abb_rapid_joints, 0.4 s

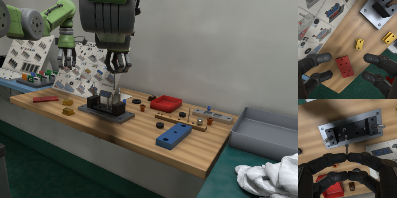R joints -36 37 23 49 124 141 84, 541 134 176, 0 -1 -100, 23 97 -1, 0, tips 18 -8 131, 18 7 131, -18 6 130, -18 -6 130. L joints 25 -1 73 36 53 -138 65, 507 397 164, 0 0 -100, -79 -61 0, 54, tips 18 35 135, 18 -35 135, -18 -35 134, -18 35 135. Torso joints 760. Base. Camera -211 -455 388, 82 47 -32, 51 -86 7
T_ROB_R: MoveAbsJ [-35.9,37.2,23.1,49.4,124.5,141.4,84.1], vmax, fine, tool0;
T_ROB_R: g_MoveTo 0.0;
T_ROB_R: Set_thumb [18.4,-7.9,131.1];
T_ROB_R: Set_index [18.4,7.3,131.5];
T_ROB_R: Set_middle [-18.4,5.8,130.1];
T_ROB_R: Set_ring [-18.4,-6.2,130.0];
T_ROB_L: MoveAbsJ [25.1,-1.4,73.0,36.3,52.5,-137.9,64.8], vmax, fine, tool0;
T_ROB_L: g_MoveTo 54.0;
T_ROB_L: Set_thumb [18.5,35.1,134.7];
T_ROB_L: Set_index [18.4,-34.9,134.9];
T_ROB_L: Set_middle [-18.4,-35.1,134.4];
T_ROB_L: Set_ring [-18.4,35.2,134.6];
Set_torso [759.8];
Set_base [0.0,0.0,0.0];

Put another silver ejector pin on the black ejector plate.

T_ROB_R: MoveAbsJ [-38.0,39.9,17.8,49.7,128.1,136.8,94.1], vmax, fine, tool0;
T_ROB_R: Set_thumb [18.4,-4.6,128.6];
T_ROB_R: Set_index [18.4,2.3,128.5];
T_ROB_R: Set_middle [-18.4,2.8,128.6];
T_ROB_R: Set_ring [-18.4,-3.2,128.5];
T_ROB_L: MoveAbsJ [25.1,-1.4,72.9,36.2,52.6,-137.8,64.7], vmax, fine, tool0;
T_ROB_L: g_MoveTo 54.3;
T_ROB_L: Set_thumb [18.4,34.9,135.3];
T_ROB_L: Set_index [18.4,-35.7,134.5];
T_ROB_L: Set_middle [-18.4,-35.4,134.5];
T_ROB_L: Set_ring [-18.4,34.9,135.2];
Set_base [0.1,0.0,0.0];
